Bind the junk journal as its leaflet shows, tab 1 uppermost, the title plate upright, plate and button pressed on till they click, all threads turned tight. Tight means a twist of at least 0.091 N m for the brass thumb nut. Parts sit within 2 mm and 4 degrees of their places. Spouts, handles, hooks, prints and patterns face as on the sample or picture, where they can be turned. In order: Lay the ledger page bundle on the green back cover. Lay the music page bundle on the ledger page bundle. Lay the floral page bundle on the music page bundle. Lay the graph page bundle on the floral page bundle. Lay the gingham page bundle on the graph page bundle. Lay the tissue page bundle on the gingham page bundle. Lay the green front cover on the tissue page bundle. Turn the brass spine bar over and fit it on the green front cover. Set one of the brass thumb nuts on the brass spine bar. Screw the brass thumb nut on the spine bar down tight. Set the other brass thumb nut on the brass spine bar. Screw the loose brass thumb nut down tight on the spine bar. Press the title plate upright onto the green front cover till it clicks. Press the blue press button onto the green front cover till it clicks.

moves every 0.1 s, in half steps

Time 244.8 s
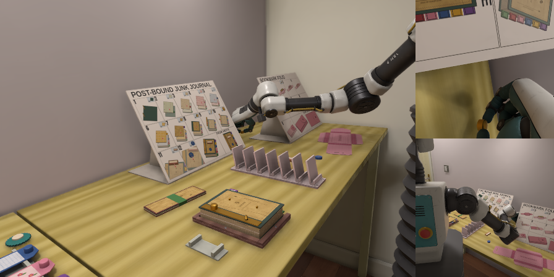C515 R533570538512583555402499522002t518534606i519558608m507545564r490543557l478542552e627532490

R554484453t501506497
R555484456i501493496l500500499
R556484454
R542476453496496499500
R516460455490488499500t500507497
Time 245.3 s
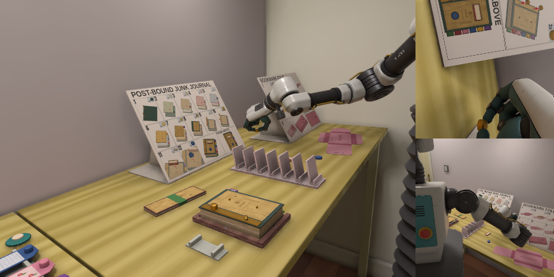C515 R545566526511583554402500519002t518534606i518557607m507545563r490543556l478542551e643524500

R495448447484480499500
R483450433480474497500
R480460417477470499500e478366552
R479470408477468499500e476396534
R479476406478468501500e482444515
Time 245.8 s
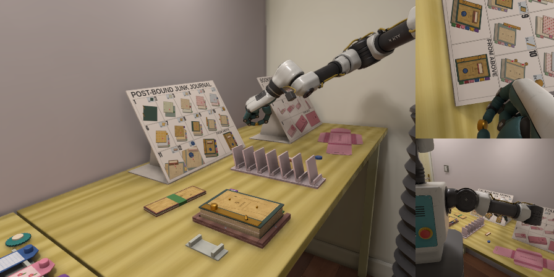C515 R541557507500592540400503495002t517534606i518557607m507545563r490543556l478542551e641496513

R480478411480468504500e498516495
R478480410480466504500e503572478
R479484408482466504500t501504498i501495498e502602465
R477488407483466507500t501502499i501497499
R477488407485466507500m500500501r500500501l501500501
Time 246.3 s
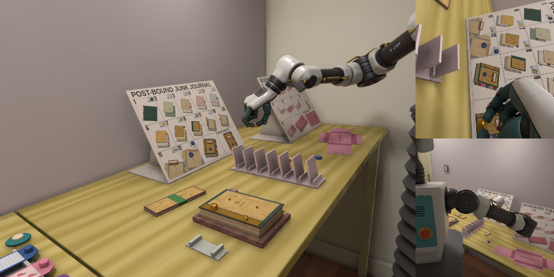C515 R535554484487596523406496466003t518534606i519558608m507545563r490543556l478542551e640512507

R479492408485466507500
R479494408486466510500i500496498m500500502r500499502
R480494415488468511500
R482496428489472509500
R490496450492480506500
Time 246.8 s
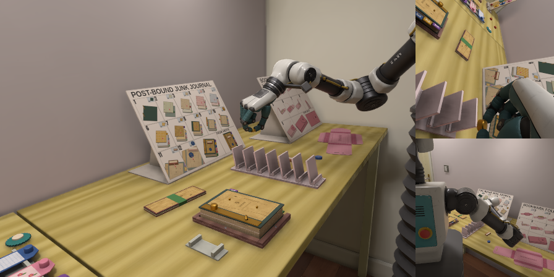C515 R530553464476597509418485445003t518533606i518558608m507545565r490542558l479542552e635531493

R496498475l500499501
R501498492499498502500
hold
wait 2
R501496498
R500498500
